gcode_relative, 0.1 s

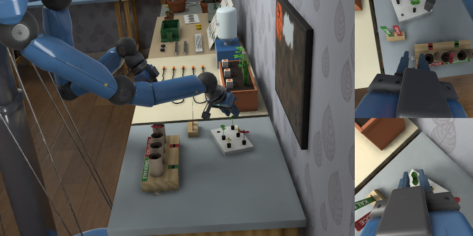R 683 155 89, 42 46 -78, 81 -58 9, 28. L 419 118 189, 48 -13 -87, -26 -96 0, 28. Base. Camera 561 -1430 880, -5 89 -45, 100 1 -9

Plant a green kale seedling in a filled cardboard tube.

T1 G91 G1 X0.7 Y0.0 Z-6.0 A0.0 B0.0 C0.0 S27.1
